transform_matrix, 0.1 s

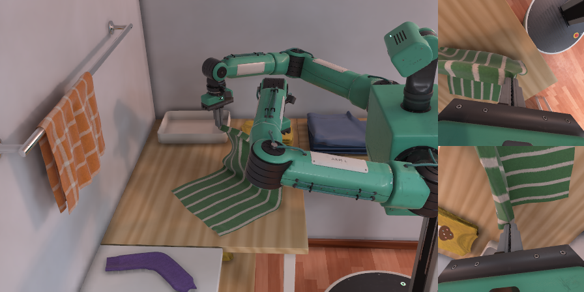R 647 -296 985, -1 1 -100, 75 66 0, 2. L 451 -91 1000, 1 -1 -100, -65 76 -1, 2. Base. Camera 458 1233 1807, 11 -85 -51, -99 -9 -6
right matrix: -0.658 0.753 -0.013 0.647 0.753 0.658 0.012 -0.296 0.018 -0.002 -1.000 0.985; gripper: 0.002
left matrix: -0.756 -0.654 0.013 0.451 -0.654 0.756 -0.007 -0.091 -0.005 -0.014 -1.000 1.000; gripper: 0.002
base: 0.000 0.000 0.000

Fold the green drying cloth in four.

right matrix: -0.655 0.756 -0.004 0.648 0.756 0.655 0.005 -0.299 0.007 0.000 -1.000 0.986; gripper: 0.001
left matrix: -0.757 -0.653 0.004 0.449 -0.653 0.757 0.002 -0.089 -0.005 -0.001 -1.000 1.000; gripper: 0.001
